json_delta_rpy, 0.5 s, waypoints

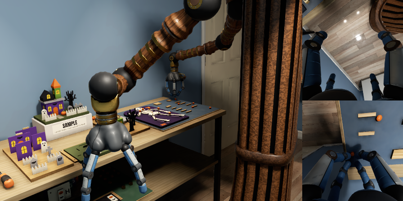R 670 -662 54, 0 0 -100, 91 42 0, 24, tips 0 -22 178, 22 0 179, 0 21 179, -21 -1 179. L 217 618 127, 0 0 -100, 0 -100 0, 195, tips 0 110 179, 110 0 179, 0 -110 179, -110 0 179. Base. Camera -286 1164 559, 52 -81 -26, -85 -53 -4

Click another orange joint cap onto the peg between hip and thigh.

{"right": {"position": {"x": -4.6, "y": 1.9, "z": -28.3}, "thumb": {"thumb_x": 0.0, "thumb_y": -0.1, "thumb_z": 0.0}, "index": {"index_x": 0.1, "index_y": 0.0, "index_z": 0.0}, "middle": {"middle_x": 0.0, "middle_y": 0.1, "middle_z": 0.0}, "ring": {"ring_x": -0.1, "ring_y": 0.0, "ring_z": 0.0}}, "left": {"position": {"x": 0.0, "y": -0.2, "z": 0.1}}, "base": {"forward": 0.0, "left": -0.1, "turn_left": 0.0}}
